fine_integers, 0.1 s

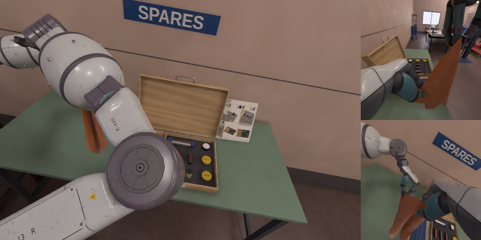R 621 30 520, -5 5 -100, 94 35 -3, 0, tips 21 51 154, 30 64 155, 8 61 154. L 692 137 387, -46 -33 -82, -61 79 1, 0, tips 20 -50 153, 31 -62 155, 4 -59 154. Base. Camera 296 -562 928, 67 31 -67, 52 -84 13
62104,2963,52033,-17515,-25235,-196,0,2114,5113,15395,2978,6380,15518,799,6057,15448,69243,13747,38725,8250,-24202,2364,0,1963,-5037,15344,3070,-6230,15488,445,-5918,15363,0,0,0

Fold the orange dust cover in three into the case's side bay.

62007,3004,52133,-17520,-25233,-217,50,2677,9196,13376,2800,3626,14225,672,4767,14760,69239,13732,38719,8253,-24210,2366,0,2654,-8951,13416,2778,-3518,14144,687,-4855,14764,5,-11,-2
